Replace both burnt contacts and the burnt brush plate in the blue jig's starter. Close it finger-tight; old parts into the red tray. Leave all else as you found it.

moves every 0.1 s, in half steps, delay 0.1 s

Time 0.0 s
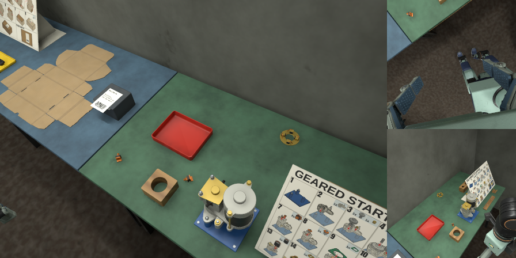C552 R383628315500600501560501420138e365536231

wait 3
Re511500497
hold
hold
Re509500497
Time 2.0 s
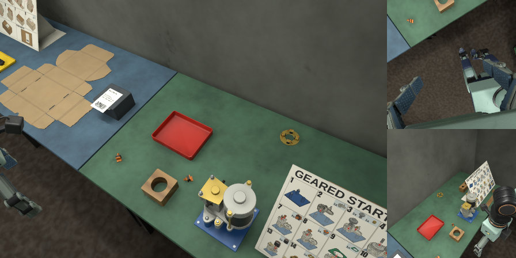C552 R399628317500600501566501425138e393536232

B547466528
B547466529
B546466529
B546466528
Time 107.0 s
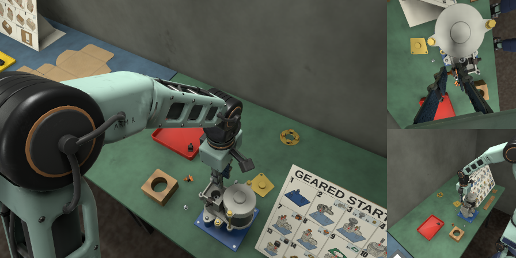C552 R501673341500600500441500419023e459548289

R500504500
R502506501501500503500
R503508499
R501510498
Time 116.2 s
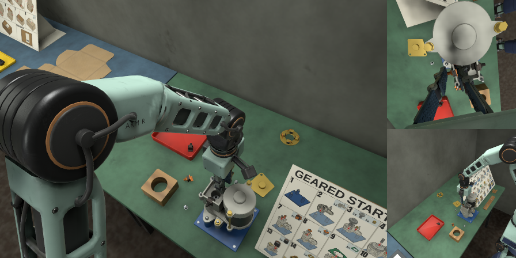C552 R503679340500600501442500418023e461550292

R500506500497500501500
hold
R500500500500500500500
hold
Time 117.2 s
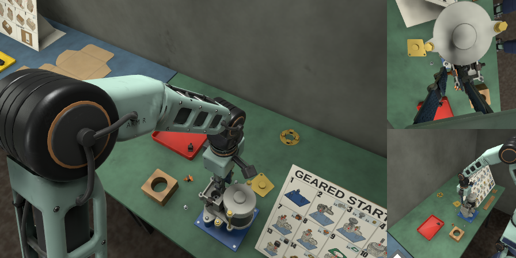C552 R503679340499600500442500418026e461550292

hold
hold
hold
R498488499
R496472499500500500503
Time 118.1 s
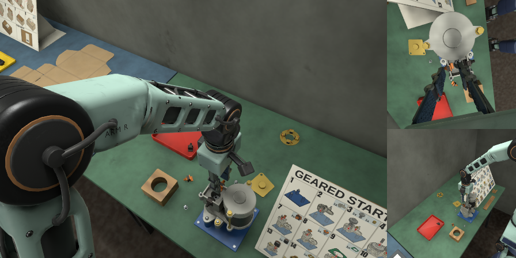C552 R498669335500600500442500418034e456543281

R460494456
R474518471498500499500
R487532488
R497532497
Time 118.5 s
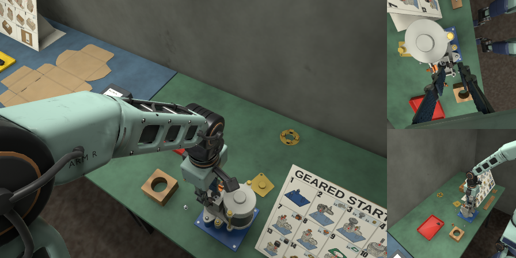C552 R492671328500600500442500418034e454541275

R500520500
R500508500
hold
hold
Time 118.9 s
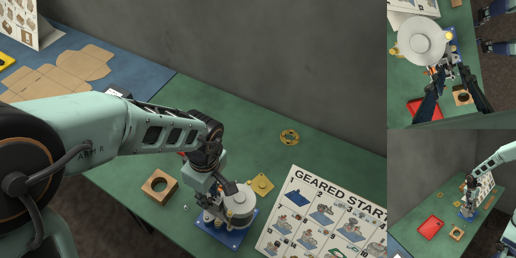C552 R492673328500600500442500418034e454542278

R501510498500502500500
R501522498
R501528498
R500524500
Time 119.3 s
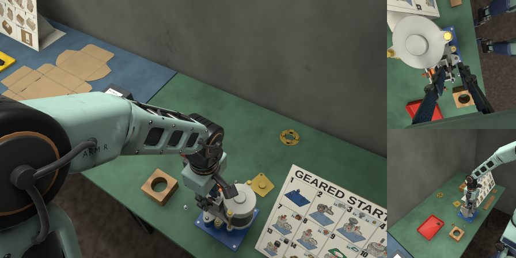C552 R492677327500600500441500419034e455543280

R500514500502500501500
hold
hold
hold
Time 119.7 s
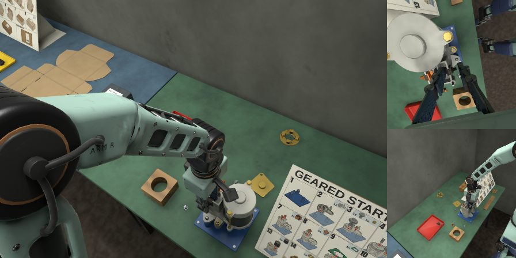C552 R492679327500600500441500419034e456544281

R500500500500500500483
hold
hold
hold
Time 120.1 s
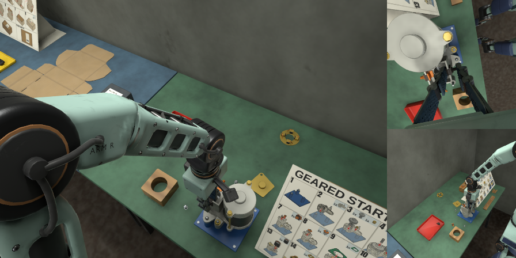C552 R492679327500600500441500419024e456544281

hold
hold
R500490500500500500490
R500480500
R500472500
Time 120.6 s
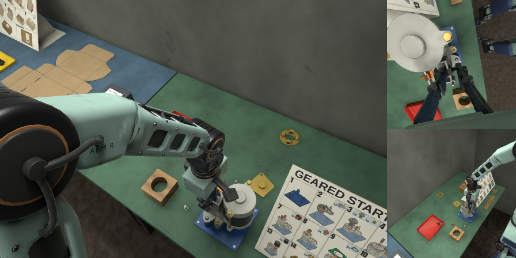C552 R492678327500600501441500419023e455543280

R499468502500498500500
R501456504500494500500
R499450510498488499500
R495464534498484499500
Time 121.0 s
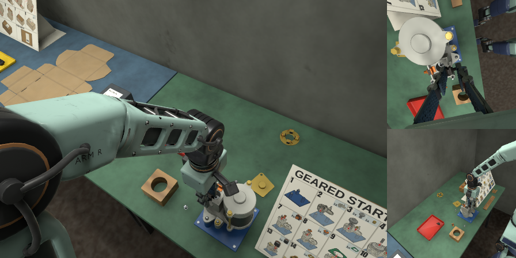C552 R492669328500600501444501417023e454541273

R492484565500482500500
R490496598500478500500
R487500620500472500500
R486508628500470500500
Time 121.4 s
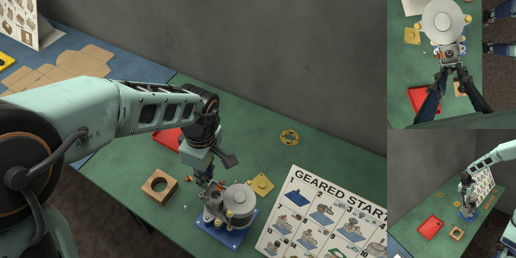C552 R490665344500600500458500409023e454545286

R486516628502470501500
R485532625504468501500
R484548621504468501500
R486566615504470499500
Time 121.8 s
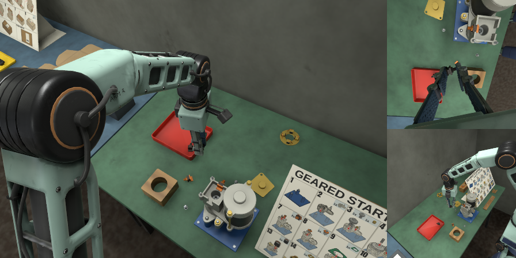C552 R486670371500600499480499402023e456559306

R489576608504470499500
R489580606504470499500
R491578600504472501500
R493570588502474501500
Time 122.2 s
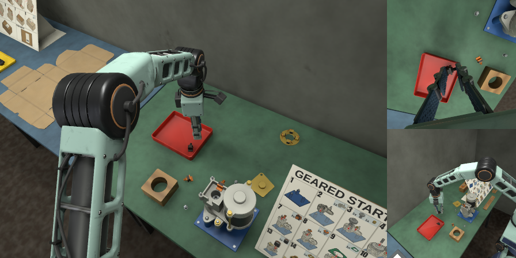C552 R483686395500600499503499400023e459580323

R494558572503480499500
R496542545504488499500
R498532520504494499500
R503516505
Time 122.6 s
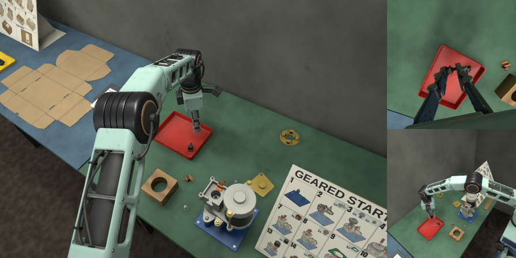C552 R482698408500600499515499401023e461595330

hold
hold
hold
R498514499
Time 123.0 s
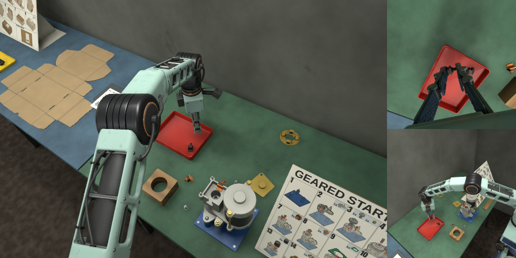C552 R482699408500600501516501401023e461595330

R498530499
R498542499
R500540500
R500534500
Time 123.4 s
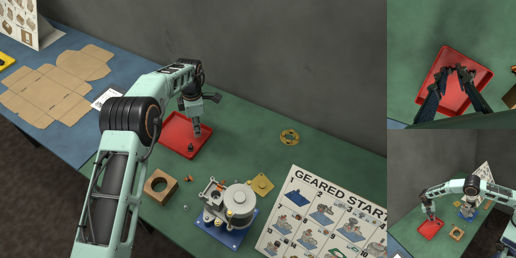C552 R481707408500600500516500401023e461599332

R500520500
R500510500
hold
hold
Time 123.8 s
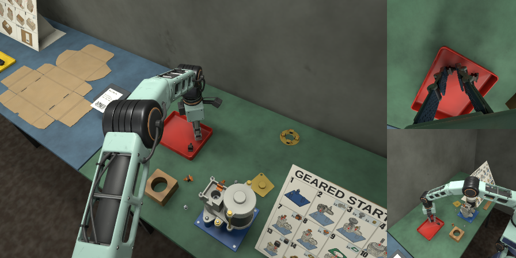C552 R481710408500600501516501401023e461601332

R500500500500500500510
hold
hold
hold
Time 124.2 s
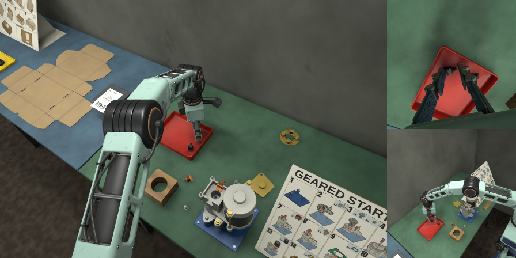C552 R481710408500600501516501401033e461601332

hold
hold
R500488500
R501472498
R499460489
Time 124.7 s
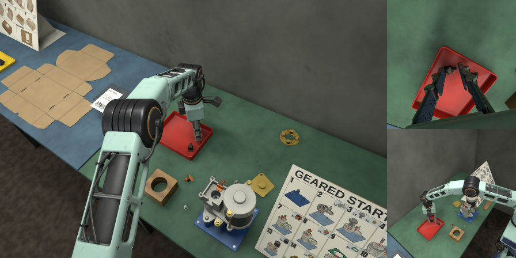C552 R481708408500600501516501401034e461600332

R495454475
R489446448500498500500
R485442422498496499500
R482452400497494501500
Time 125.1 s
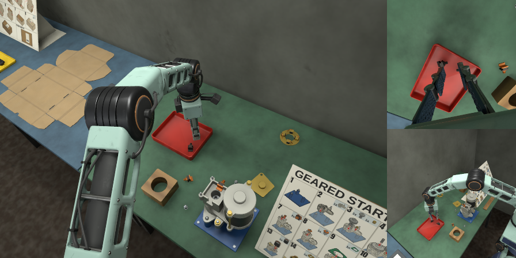C552 R480696398500600501517501401034e459581324

R479472388497494501500
R477508388497494501500
R477536394
R483548409498496499500
